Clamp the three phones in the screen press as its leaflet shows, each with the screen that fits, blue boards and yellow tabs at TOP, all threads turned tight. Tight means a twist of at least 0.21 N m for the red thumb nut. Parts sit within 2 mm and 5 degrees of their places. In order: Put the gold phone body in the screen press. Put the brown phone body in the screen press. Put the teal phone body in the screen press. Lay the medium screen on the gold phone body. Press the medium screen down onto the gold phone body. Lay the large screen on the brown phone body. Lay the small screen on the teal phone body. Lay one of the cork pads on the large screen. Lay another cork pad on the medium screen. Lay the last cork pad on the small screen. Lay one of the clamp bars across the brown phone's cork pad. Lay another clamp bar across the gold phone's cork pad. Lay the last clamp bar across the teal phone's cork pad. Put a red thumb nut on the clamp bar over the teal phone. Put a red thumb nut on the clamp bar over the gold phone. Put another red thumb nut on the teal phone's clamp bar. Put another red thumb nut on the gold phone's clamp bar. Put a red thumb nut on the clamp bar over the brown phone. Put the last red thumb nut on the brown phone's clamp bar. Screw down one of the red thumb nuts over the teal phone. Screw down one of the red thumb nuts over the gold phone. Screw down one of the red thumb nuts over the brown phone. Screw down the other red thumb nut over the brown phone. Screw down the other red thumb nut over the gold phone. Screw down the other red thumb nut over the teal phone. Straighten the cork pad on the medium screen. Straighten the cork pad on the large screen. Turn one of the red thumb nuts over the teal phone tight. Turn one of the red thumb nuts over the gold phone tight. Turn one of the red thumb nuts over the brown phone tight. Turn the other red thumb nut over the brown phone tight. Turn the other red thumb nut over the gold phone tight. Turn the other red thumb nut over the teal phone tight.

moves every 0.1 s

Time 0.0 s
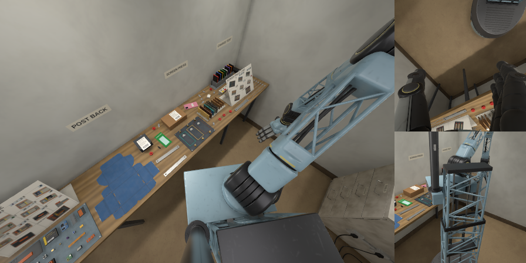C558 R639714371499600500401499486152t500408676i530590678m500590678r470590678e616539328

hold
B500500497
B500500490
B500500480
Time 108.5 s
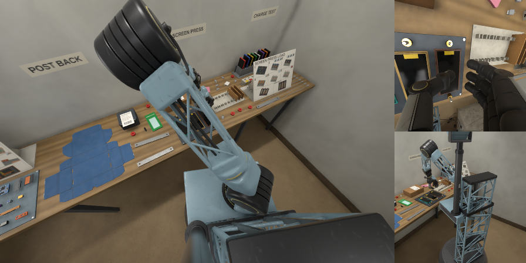C558 R518676415534592519581461545024t500476676i530522678m500523678r470523678e476534317

R545499535t500501500i500498500
R544499535t500501500i500499500m500499500r500499500
R545499535500500501500t500504499i500498499m500498499r500498499
R545499535t500501500i500499500m500498500r500499500
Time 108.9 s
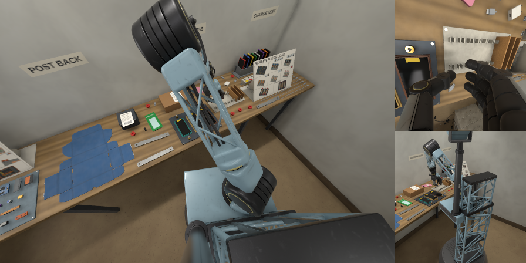C558 R537676430533593518581462545021t500478675i530520678m500522678r470520678e487536334

R546500535t500501500i500499500m500499500
R545500535500499501500t500504499i500497500m500498500r500497500
R545499535t500501500i500498500m500499500r500498500
R546499535t500499500i500501500m500501500r500501500
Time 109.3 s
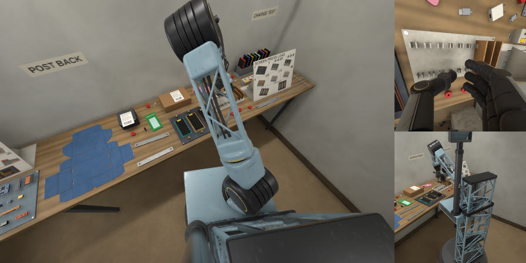C558 R557676446532593517581464545016t500481675i530518678m500520677r470518678e501540348

R542501533t500502500i500499500m500499500r500499500
R534506527t500500501m500498500
R525510519500500501500t500501500i500499500m500499500r500499500
R513508510t500505498i500497499m500497499r500497499
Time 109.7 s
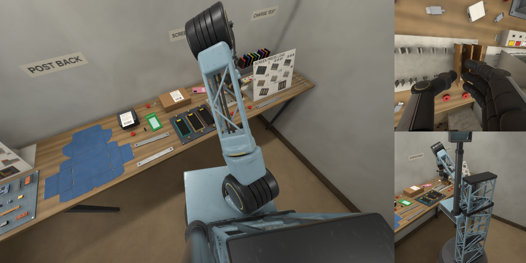C558 R573678457531593517582464546015t500481675i530518678m500519677r470518678e511546359

Rt500500501i500499500m500499500r500500501
Rt500501500r500499500
Rt500504499i500498500m500498500r500498500
Rt500499501i500501501m500499501r500501500
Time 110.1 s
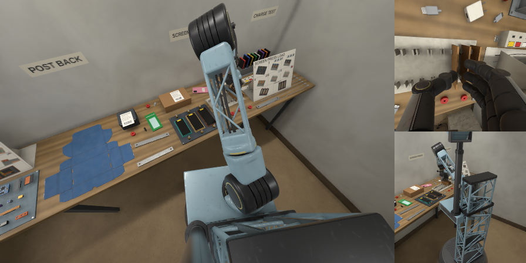C558 R573679458531594517582465545012t500483675i530516678m500518677r470517678e512546360

Rt500498501r500501500
hold
hold
R500509499
R500518498
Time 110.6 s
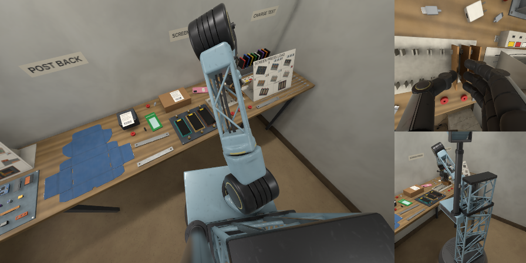C558 R573679458531593517582464545012t500481676i530517678m500517678r470517678e512547361

R501519499
R501514500
R500511499
R499510499t500501500i500497500m500498500r500499500
